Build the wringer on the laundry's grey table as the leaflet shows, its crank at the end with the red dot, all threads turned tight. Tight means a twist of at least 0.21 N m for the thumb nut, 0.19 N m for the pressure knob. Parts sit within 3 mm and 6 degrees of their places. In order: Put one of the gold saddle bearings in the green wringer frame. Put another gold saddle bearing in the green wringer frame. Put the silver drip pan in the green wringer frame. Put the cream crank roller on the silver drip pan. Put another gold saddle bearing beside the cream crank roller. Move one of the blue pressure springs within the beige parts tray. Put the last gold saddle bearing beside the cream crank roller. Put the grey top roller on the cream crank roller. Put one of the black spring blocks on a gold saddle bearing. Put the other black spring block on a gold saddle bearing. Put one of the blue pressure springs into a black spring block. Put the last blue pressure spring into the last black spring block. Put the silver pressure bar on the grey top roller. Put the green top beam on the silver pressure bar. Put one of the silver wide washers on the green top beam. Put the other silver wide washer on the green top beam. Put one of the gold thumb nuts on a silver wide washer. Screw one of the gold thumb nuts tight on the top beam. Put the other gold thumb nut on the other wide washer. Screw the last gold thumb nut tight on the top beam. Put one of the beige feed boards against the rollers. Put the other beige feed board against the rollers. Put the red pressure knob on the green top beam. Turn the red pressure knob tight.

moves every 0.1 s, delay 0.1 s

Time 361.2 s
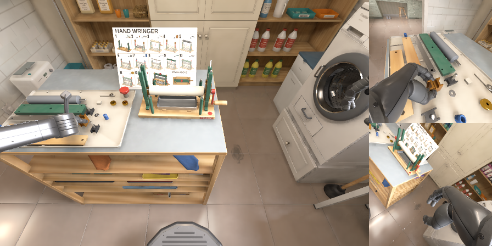C551 R601569314500600499466501594033t515523625i523571626m506571626r490540566l478539559e638546224 L386641368515576563599488490019t515469624i523435625m506435625r490459558l479460553e374564274 E500550

L525451510500501500500
L534450514e506484513
L537452515t503474490r499499499e510483519
L539455516
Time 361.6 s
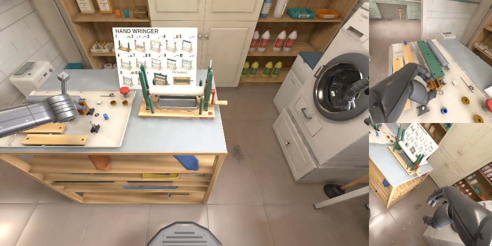C551 R601569314500600500466501594033t515523625i523571626m506571626r490540566l478539559e638546224 L394623371516576563599488490019t515469624i523435625m506435625r490458557l478459551e374558275 E500550

L538456516
L539457516500501500500
L540458516
L541460516e524484528
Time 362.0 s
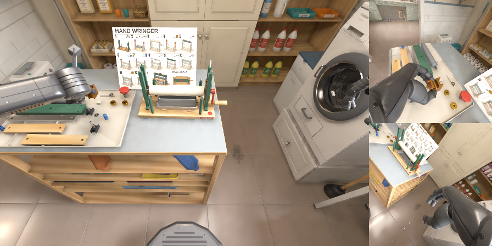C551 R601569314500600499466501594033t515523625i523571626m506571626r490540566l478539559e638546224 L409605377516576563599488489019t515469624i523435625m506435625r490458556l478459551e380553284 E500550

Re500499500 L543461517e526482529
L544463517e530484529
L546464518500501500500e534483528
L546469518
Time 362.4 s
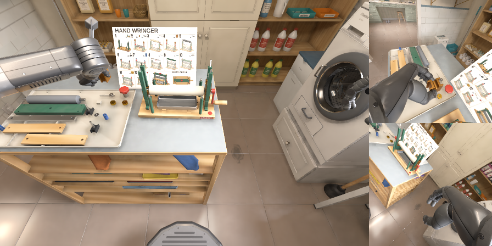C551 R600569314500600500466501594033t515523625i523571626m506571626r490540566l478539559e637546224 L428589385516576563599489489019t515469624i523435625m506435625r490458556l478459551e393545297 E500550

L547470519
L549474519501501500500
L548478519501501500500e544490522
L538492514e537494517
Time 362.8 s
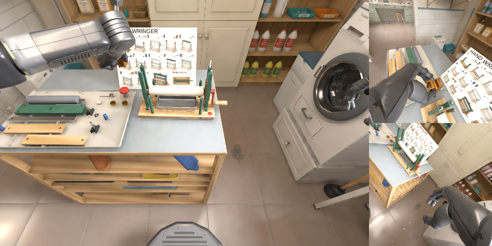C551 R600569314500600499466501594033t515523625i523571626m506571626r490540566l478539559e637546223 L445580391517577562599489488019t515469624i523435625m506435625r490458556l478459551e405542305 E500550

L525505509
L511509504
L502504501
hold
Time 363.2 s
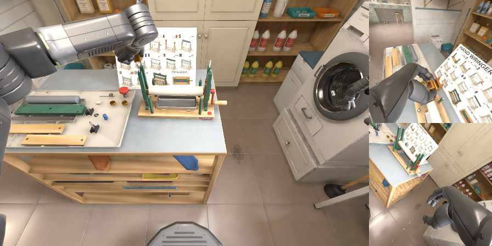C551 R600569314500600499466501594033t515523625i523571626m506571626r490540566l478539559e637546223 L456579396517576562599489487019t515469624i523435625m506435625r490458556l478459551e416541310 E500550

hold
hold
hold
L499498498
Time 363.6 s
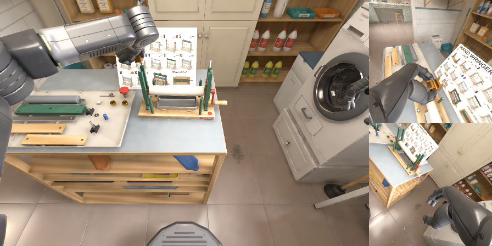C551 R600569314500600499466501594033t515523625i523571626m506571626r490540566l478539559e637546224 L457580396517576562599489487019t515469624i523435625m506435625r490458556l478459551e416541310 E500550

hold
L498497498
hold
hold
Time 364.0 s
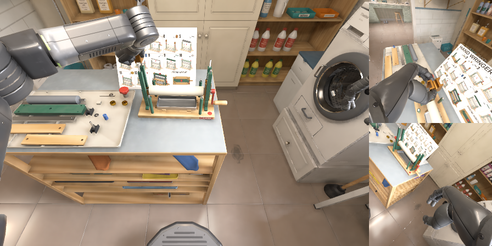C551 R600569314500600499466501594033t515523625i523571626m506571626r490540566l478539559e637546223 L457580396517576563599489487019t515469624i523435625m506435625r490458556l478459551e416541310 E500550

Li498514495r500499500
hold
L498500498501499501500
L498501498502497502500
L498501498502497502500
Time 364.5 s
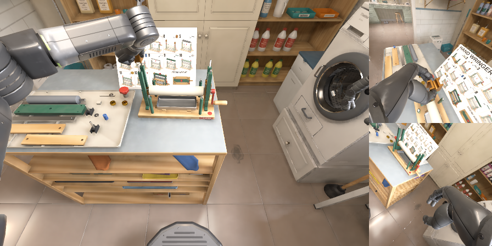C551 R600569314500600499466501594033t515523625i523571626m506571626r490540566l478539559e637546223 L456580396516576563599490488019t515469624i523435625m506435625r490457556l478459551e416541310 E500550

L499500499502498501500
L499503499
L499511499
L499516499
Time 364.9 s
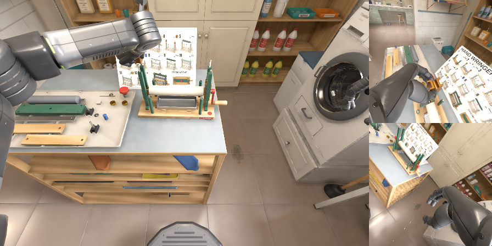C551 R600569314500600499466501594033t515523625i523571626m506571626r490540566l478539559e637546223 L456581396513575565599491490019t515469624i523435625m506435625r490457556l478459551e417542310 E500550

L498517499
L499514499
L499510498
L499507498
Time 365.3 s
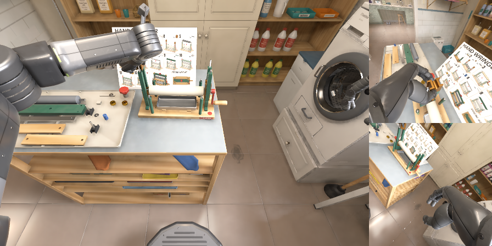C551 R600569314500600499466501594033t515523625i523571626m506571626r490540566l478539559e637546223 L456588396513575565599491490019t515469624i523435625m506435625r490457556l478459551e417546311 E500550

L499505499
L498504499
hold
hold
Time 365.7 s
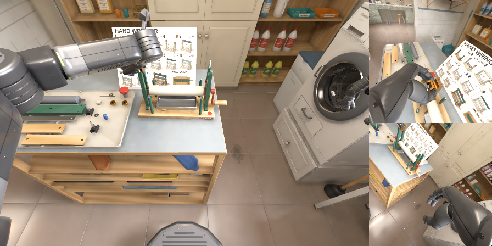C551 R600569314500600499466501594033t515523625i523571626m506571626r490540566l478539559e637546223 L456591396513575565599491490019t515469624i523435625m506435625r490457556l478459551e417547311 E500550

hold
L499507499e502501501
L499516499e502504501
L500523498
L499523498
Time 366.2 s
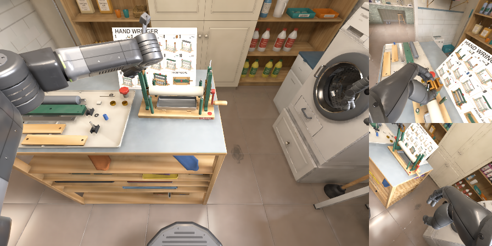C551 R600569314500600500466500594033t515523625i523571626m506571626r490540566l478539559e637546223 L456594396513575565599491490019t515469624i523435625m506435625r490457556l478459551e417548311 E500550

L499522499500500500500
L499522499
L499521499
L499522498
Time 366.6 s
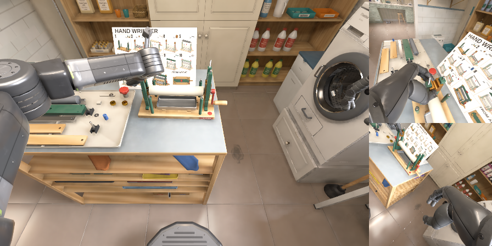C551 R600569314500600499466501594033t515523625i523571626m506571626r490540566l478539559e637546223 L456604396513575565599491490019t515470624i523435625m506435625r490457556l478459551e418554311 E500550

L499520499500500500500
L499518499e504507501
L499513499
L499509498
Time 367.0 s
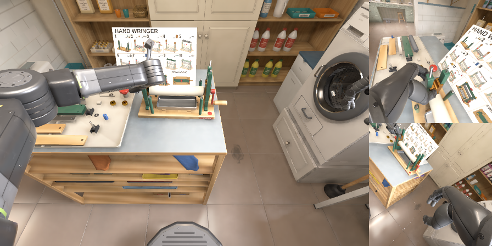C551 R600569314500600499466501594033t515523625i523571626m506571626r490540566l478539559e637546223 L456612396513575565599492490019t515470624i523435625m506435625r490457556l478459551e419558311 E500550

L499504498
L499501499
hold
hold
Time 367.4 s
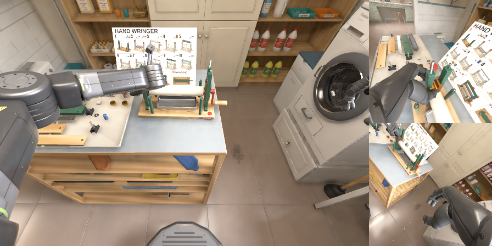C551 R600569314500600499466501594033t515523625i523571626m506571626r490540566l478539559e637546224 L456615396513575565599492490019t515470624i523435625m506435625r490457556l478459551e419559312 E500550

hold
Lt501487497i500507498m500507498
Lt499500500i500501500m500501500
Lt500501500i500499500m500499500
Lt500501500i499498500m500498500
Lt500501500i500498500m500498500
Lt500502500i500497500m500497500
Lt500504500i500497500m500496500
Li500498500m500498500
Lt500503500r500500501l500500501
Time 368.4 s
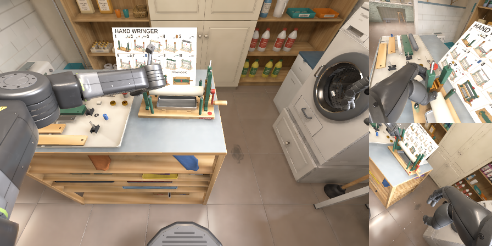C551 R600569314500600499466501594033t515523625i523571626m506571626r490540566l478539559e637546224 L456615396513575565599492490028t514474624i523431625m506431625r490457556l478459551e419559312 E500550

Lr500502503l500501504
Lr500502506l501503504
Li501499500r500501504l500501504
Lr500500502l500500502
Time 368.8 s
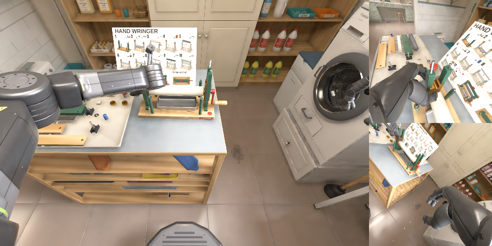C551 R600569314500600499466501594033t515523625i523571626m506571626r490540566l478539559e637546224 L456615396513575565599492490031t514476624i523430625m506430625r490459559l478460554e419559312 E500550

Lm500499500r500500502l501500502
Ll501500502
Lr500500502
Lr500500502l500500502
Lr500500502
L498500499
Lr500501501l501500501
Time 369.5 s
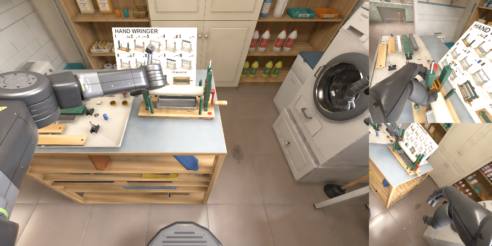C551 R600569314500600499466501594033t515523625i523571626m506571626r490540566l478539559e637546224 L456615396513575565599492490032t514477624i524429625m506429625r490459565l478461559e419559312 E500550

Lr500501501
L499499500t501500500
hold
hold
L497489487t500503500i500497500m500498500e490501497
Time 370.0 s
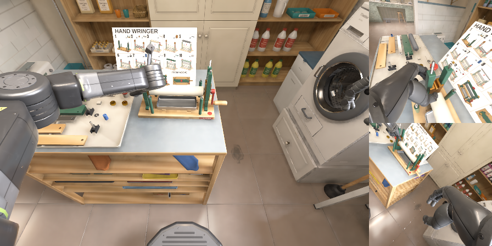C551 R600569314500600499466501594033t515523625i523571626m506571626r490540566l478539559e637546224 L456615396513575565599492490032t515477624i524429625m506429625r490460566l479461559e419559312 E500550

L493479474t500510500i500492500m500492500e477498492
L483475464498502500500t500512500i500489500m500489500
L472479462497506500500t500509500
L458490466494510499500
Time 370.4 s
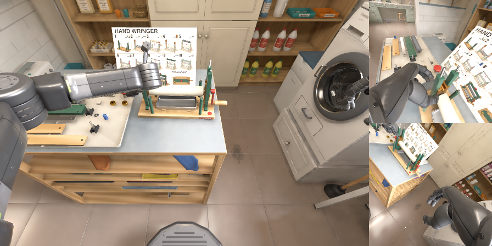C551 R600569314500600499466501594033t515523625i523571626m506571626r490540566l478539559e637546223 L452608386514576563599492489051t515486624i524420625m506420625r490460566l479461559e406557306 E500550

L449501472492513499500e445492464
L444508476491514499500e445493457
L445509477491515500500e451494455
L445510477491515500500e456495453
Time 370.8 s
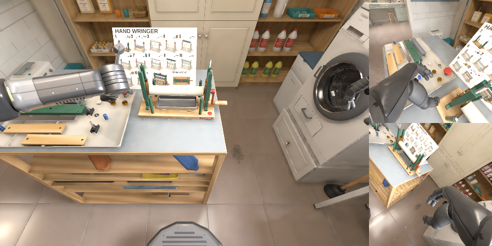C551 R600569314500600500466500594033t515523625i523571626m506571626r490540566l478539559e637546224 L437608376523581554596489475056t515489624i524418625m506418625r490460566l479461559e390554295 E500550

L446509478491515501500
L444510478491514501500
L445509478491514501500
L445509478491514501500
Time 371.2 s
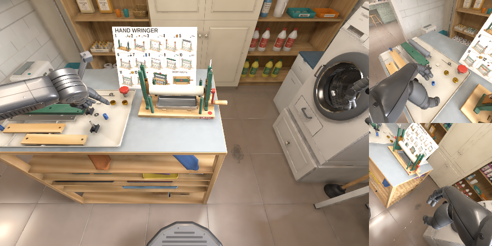C551 R601569314500600499466501594033t515523625i523571626m506571626r490540566l478539559e638546224 L416612367531587538590486458056t515489624i524418625m506418625r490460566l479461559e375553277 E500550

L446509478491515502500
L447510479492515503500
L446510479492515504500e489497469
L446510479492515504500
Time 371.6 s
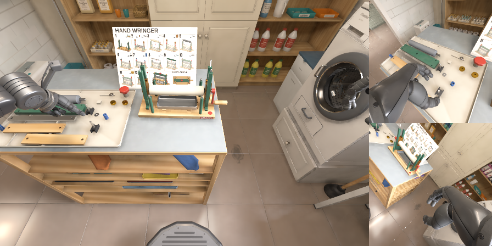C551 R601569314500600500466500594033t515523625i523571626m506571626r490540566l478539559e638546224 L395616358535591521580482443056t515489624i524418625m506418625r490460566l479461559e368553261 E500550

L446509479492515504500
L447511478492515504500
L448510478492515505500
L454509480493513505500
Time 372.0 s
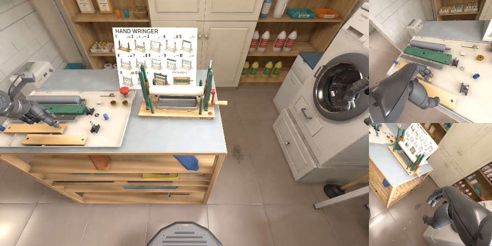C551 R601569314500600500466500594033t515523625i523571626m506571626r490540566l478539559e638546224 L374620349533594505569479430056t515489624i524418625m506418625r490460566l479461559e365553252 E500550

L463506485495511504500
L478503491497507502500
L491501497
hold
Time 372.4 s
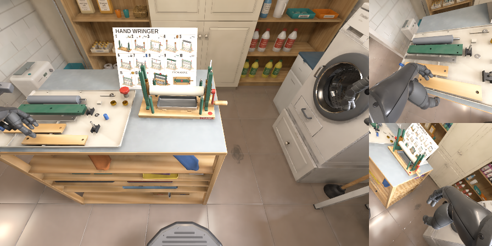C551 R601569314500600500466500594033t515523625i523571626m506571626r490540566l478539559e638546224 L359623342529596493559477422056t515489624i524418625m506418625r490460566l479461559e365554249 E500550

hold
hold
hold
hold
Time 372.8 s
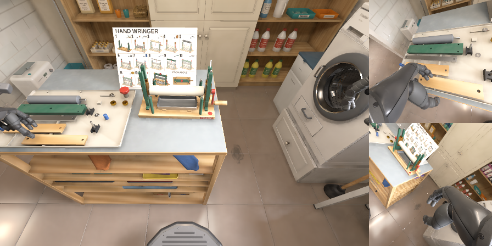C551 R601569314500600500466501594033t515523625i523571626m506571626r490540566l478539559e638546224 L358624342528596493558477422056t515489624i524418625m506418625r490460566l479461559e365554249 E500550

L501500502
L502500502
hold
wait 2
B501502497
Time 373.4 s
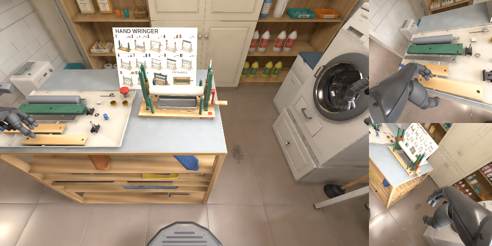C551 R601569314500600500466501594033t515523625i523571626m506571626r490540566l478539559e638546224 L359624342528596493558477422056t515489624i524418625m506418625r490460566l479461559e365554250 E500550

B504511486
B509523469
B514536452
B519544439
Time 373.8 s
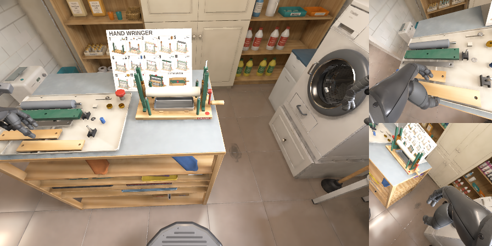C550 R600570314500600500466500594033t515523625i523571626m506571626r490540566l478539559e637546227 L358622342528596493558477422056t515489624i524418625m506418625r490460566l479461559e364554248 E500550

B521551431
B522552429
B522551431
B520545438
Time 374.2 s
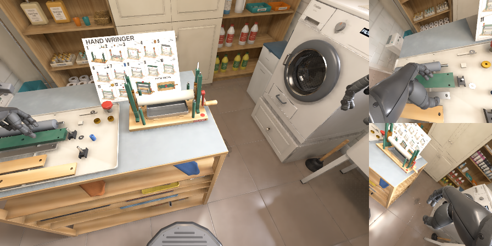C551 R601569314501600500466501594033t515523625i523571626m506571626r490540566l478539559e642546227 L359624342529595493558476422056t515489624i524418625m506418625r490460566l479461559e368554246 E500550

B515536450
B510524466
B505512484
hold
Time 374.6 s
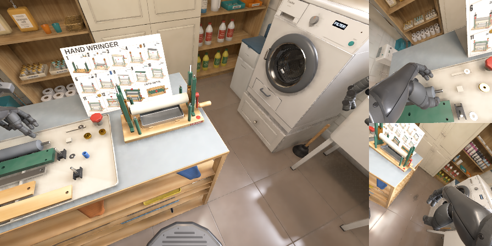C551 R602569314501600500466501594033t515523625i523571626m506571626r490540566l478539559e640545223 L360624342529595492558476422056t515489624i524418625m506418625r490460566l479461559e367553248 E500550

hold
hold
hold
hold
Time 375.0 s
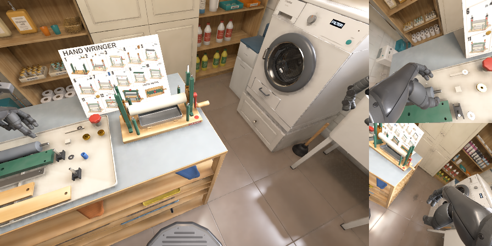C551 R600569314500600500466500594033t515523625i523571626m506571626r490540566l478539559e637546224 L359623342528596493558477422056t515489624i524418625m506418625r490460566l479461559e364554250 E500550

hold
hold
hold
hold
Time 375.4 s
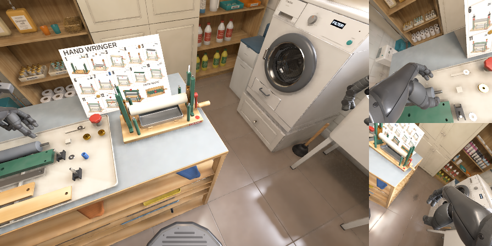C551 R601569314500600500466501594033t515523625i523571626m506571626r490540566l478539559e638546224 L359624342529596493558477422056t515489624i524418625m506418625r490460566l479461559e365554250 E500550

L486500493498504502500
L470502486496508503500
L456504479495512505500
L452504477494514506500
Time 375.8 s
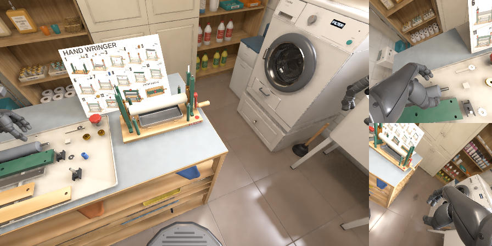C551 R600569314500600500466500594033t515523625i523571626m506571626r490540566l478539559e638546224 L351624338525596488554476419056t515489624i524418625m506418625r490460566l479461559e364554249 E500550

L449504475494515507500
L451505476494514506500
L462512482496511505500
L476519488497508504500
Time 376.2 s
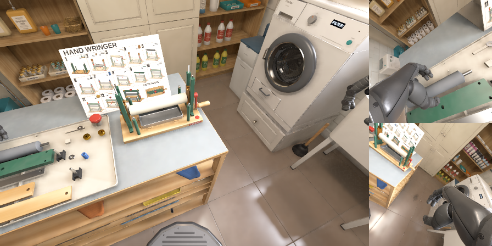C551 R601569314500600500466500594033t515523625i523571626m506571626r490540566l478539559e638546224 L332627328514596477540473412056t515489624i524418625m506418625r490460566l479461559e365554249 E500550

L489516494
hold
L500500501
hold
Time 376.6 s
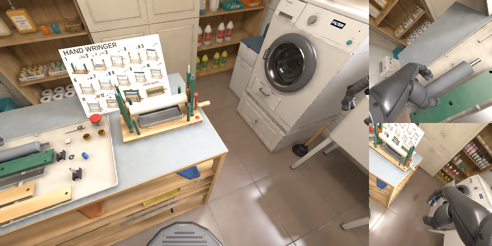C551 R601569314500600500466501594033t515523625i523571626m506571626r490540566l478539559e638546224 L327632326511596474536472411056t515489624i524418625m506418625r490460566l479461559e365556251 E500550

hold
L500507501
L500514501
L500518501
L500516501
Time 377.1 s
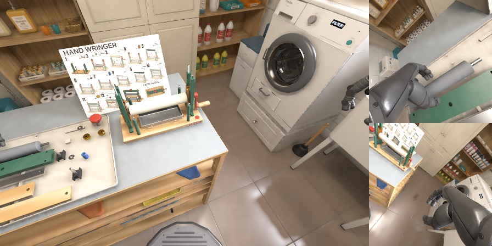C551 R601569314500600500466500594033t515523625i523571626m506571626r490540566l478539559e638546224 L327634326511596474536472411056t515489624i524418625m506418625r490460566l479461559e365557253 E500550

L500515500
L501513500
L501508500
hold
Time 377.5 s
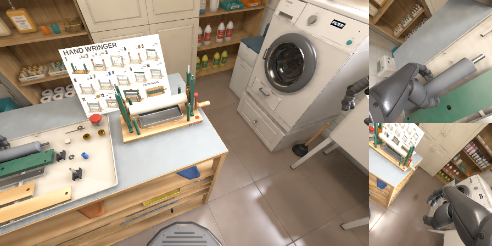C551 R601569314500600500466501594033t515523625i523571626m506571626r490540566l478539559e638546224 L327641326511596474536472411056t515489624i524418625m506418625r490460566l479461559e366559255 E500550

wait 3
Lt500496500i500503500m500503500
Lt500494500i500505500m500505500
Lt500494500i500505500m500505500
Lt500495500i500505500m500505500
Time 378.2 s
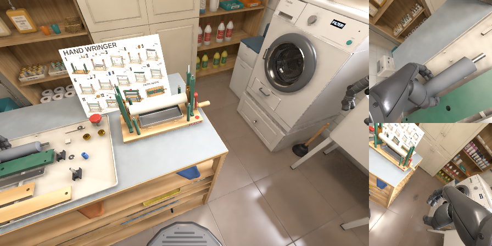C551 R601569314500600500466501594033t515523625i523571626m506571626r490540566l478539559e638546224 L327642326510596474536472411051t515486624i524420625m506420625r490460566l479461559e366559255 E500550

Lt500496500i500505500m500505500
Lt500496500i500505500m500505500
Lt500496500i500501500m500502500
Lt501490498i499505499m500504498r500500499l500500499
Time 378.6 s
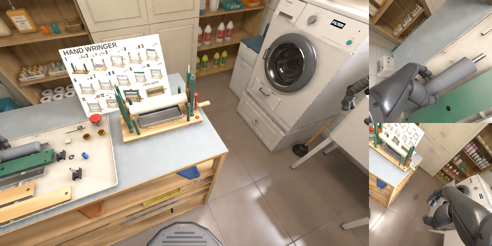C551 R601569314500600500466501594033t515523625i523571626m506571626r490540566l478539559e638546224 L327642326510596474536472411041t515482625i524426626m506425626r490460566l479461559e366559255 E500550

Lt502479495i499510498m500510497r500500497l500500497
Lt502471491i498515496m500514495
Lr500500497
Lt502471491i499517496m499516495r500500497l501499498
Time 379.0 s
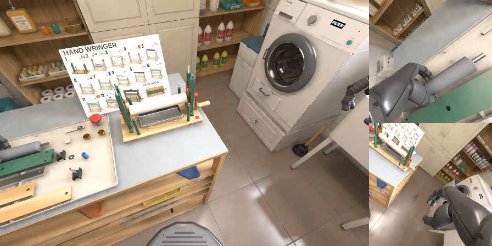C551 R601569314500600500466501594033t515523625i523571626m506571626r490540566l478539559e638546224 L327642326510596474536472411038t515479624i524426625m506426625r490460563l479461557e366559255 E500550

Ll501499498
Lr500500497l501499498
Lr500499497l500500498
hold
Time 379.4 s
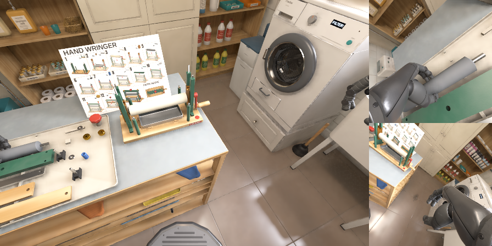C551 R601569314500600500466501594033t515523625i523571626m506571626r490540566l478539559e638546224 L327642326510596474536472411037t515479624i524427625m506427625r490460560l479460554e366559255 E500550

L501490501r500499498l500500498
L503475503
L511461510
L524455519r500499499l500499499
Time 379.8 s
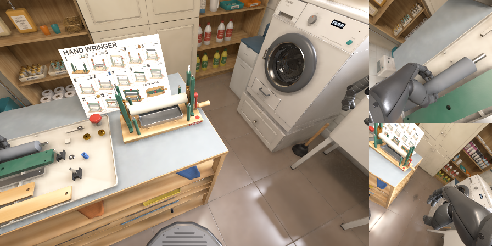C551 R601569314501600499466501594033t515523625i523571626m506571626r490540566l478539559e638546224 L328637326511596474536472411037t515479624i524427625m506426625r490459558l479460552e366557252 E500550

L536456528e500488501
L540460531e501489510
L541464532500501500500t503471491r499499499l500499499
L541466532
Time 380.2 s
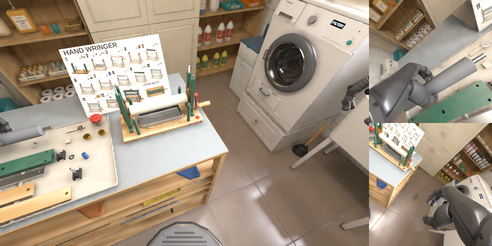C551 R601569314500600500466500594033t515523625i523571626m506571626r490540566l478539559e638546224 L338623335510596475536473411037t515479624i524427625m506426625r490458557l478459551e366554253 E500550

L542466531
L543466530
L544466529
L546467529
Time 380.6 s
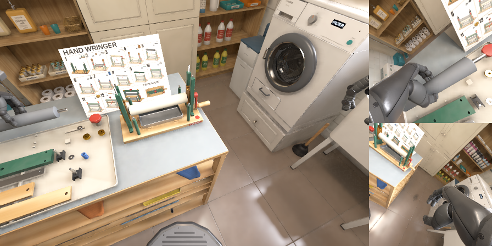C551 R601569314501600499466501594033t515523625i523571626m506571626r490540566l478539559e638546224 L354611347510596475535473411037t515479624i524427625m506426625r490458556l478458551e368551260 E500550

L546468527
L547469526500501500500e513486526
L548469525
L550470524
